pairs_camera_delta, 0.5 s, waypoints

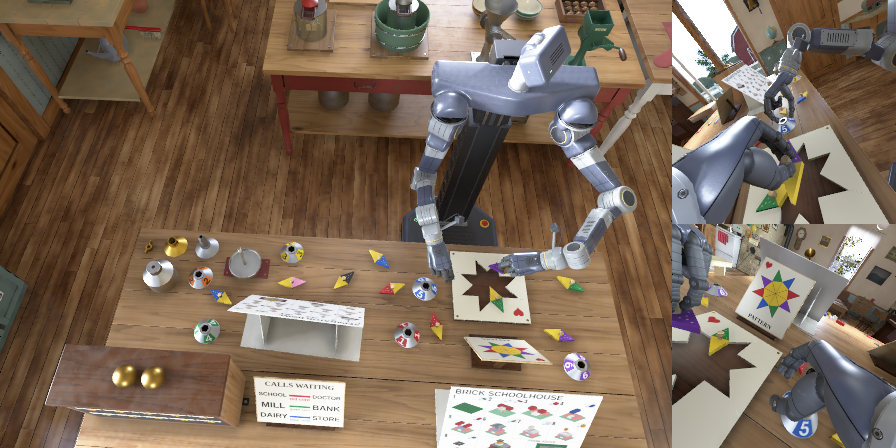R 399 173 1701, 30 60 74, 9 76 -65, 33, tips 15 23 124, 23 71 125, 7 70 125, -10 40 66, -21 39 59. L 595 143 1662, -26 30 92, 96 3 27, 5, tips 16 -35 124, 24 -53 126, 6 -57 125, -10 -43 56, -22 -42 51. Base. Camera 1664, -1 -49 -87

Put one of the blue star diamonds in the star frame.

R: position x=-119 y=-39 z=+26 rotation rx=+0.5 ry=+1.9 rz=+0.7 grip=-1 thumb thumb_x=+0 thumb_y=+0 thumb_z=+0 index index_x=+0 index_y=+0 index_z=+0 middle middle_x=+0 middle_y=+1 middle_z=+0 ring ring_x=+0 ring_y=+0 ring_z=+0 little little_x=+0 little_y=+0 little_z=+0 | L: position x=-72 y=+37 z=+54 rotation rx=-1.0 ry=+11.1 rz=+10.6 grip=-5 thumb thumb_x=+0 thumb_y=-11 thumb_z=-4 index index_x=-1 index_y=+4 index_z=-1 middle middle_x=+0 middle_y=+7 middle_z=-4 ring ring_x=+0 ring_y=+0 ring_z=+0 little little_x=+0 little_y=+0 little_z=+0 | base forward=+0 left=+0 turn_left=+0.0
